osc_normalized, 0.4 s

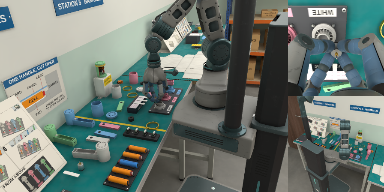R 327 -2 73, 0 1 -100, 55 83 0, 13, tips 0 -16 155, 17 0 155, 0 17 156, -16 0 156. Base. Camera -200 849 592, 51 -73 -45, -84 -54 -8

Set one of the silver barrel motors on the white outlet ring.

[-0.026, -0.136, -0.014, 0.000, 0.000, 0.000, 1.00, 0.000, 0.000, 0.000, 0.000, 0.000, 0.000, 0.000, 0.000, 0.000, 0.000, 0.000, 0.000, 0.000, 0.000, 0.000]
